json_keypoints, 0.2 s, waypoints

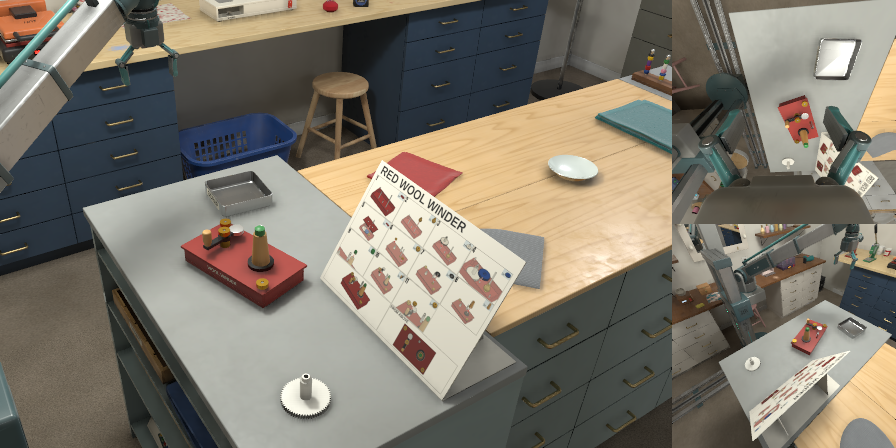R 427 -630 368, 0 -1 -100, 0 -100 1, 96. Base. Camera -1030 -186 986, 69 -45 -56, -53 -85 4
{"arm": {"points": [426.4, -628.9, 487.7, 426.6, -571.7, 367.4, 426.6, -687.7, 368.1]}, "base": [0.0, 0.0, 0.000]}

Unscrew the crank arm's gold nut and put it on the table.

{"arm": {"points": [425.2, -630.6, 487.2, 425.6, -573.3, 366.9, 425.5, -689.3, 367.6]}, "base": [-0.1, 0.2, -0.014]}
